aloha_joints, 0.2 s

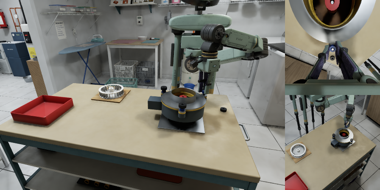R joints -65 109 67 109 64 104 8, 640 43 141, 0 0 -100, -86 -51 0, 17. Torso joints 618. Base. Camera 1411 -34 456, -87 -25 -42, -27 96 -3
[-1.137, 1.899, 1.175, 1.904, 1.122, 1.813, 0.147, 0.14, 0.618, 0.000, 0.000, 0.000]

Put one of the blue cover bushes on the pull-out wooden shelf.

[-1.127, 1.911, 1.148, 1.865, 1.108, 1.848, 0.216, 0.07, 0.618, 0.000, 0.000, 0.000]
